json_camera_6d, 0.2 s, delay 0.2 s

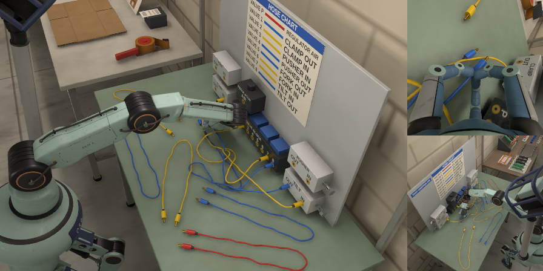R 20 -65 1597, -38 3 93, 65 -70 29, 2, tips 0 -10 132, 5 3 129, -9 6 132. Base. Camera 1105, 0 -72 -70
{"arm": {"position": [0.020, -0.065, 1.597], "rotation": [-0.661, -0.710, -0.243, 0.649, -0.703, 0.290], "gripper": 0.002, "thumb": [0.000, -0.010, 0.132], "index": [0.005, 0.003, 0.129], "middle": [-0.009, 0.006, 0.132]}, "base": [0.000, 0.000, 0.000]}

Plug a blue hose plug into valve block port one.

{"arm": {"position": [0.007, -0.083, 1.606], "rotation": [-0.572, -0.808, -0.141, 0.778, -0.589, 0.218], "gripper": 0.000, "thumb": [0.000, -0.005, 0.129], "index": [0.003, 0.001, 0.128], "middle": [-0.002, 0.001, 0.127]}, "base": [0.000, 0.000, 0.000]}
